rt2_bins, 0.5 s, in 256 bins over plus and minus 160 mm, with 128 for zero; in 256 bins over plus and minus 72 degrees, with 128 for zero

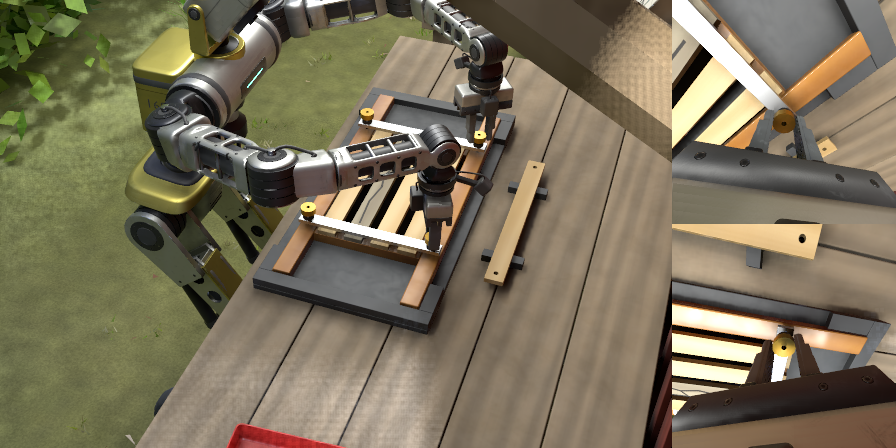R 546 -177 928, 0 0 -100, 40 -92 0, 29. L 547 163 928, 0 0 -100, 82 58 0, 29. Base. Camera 864 -1477 2130, -27 70 -66, 93 36 -1

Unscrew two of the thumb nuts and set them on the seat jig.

0 128 128 128 128 128 97 153 128 128 128 128 128 96 164 128 128 128
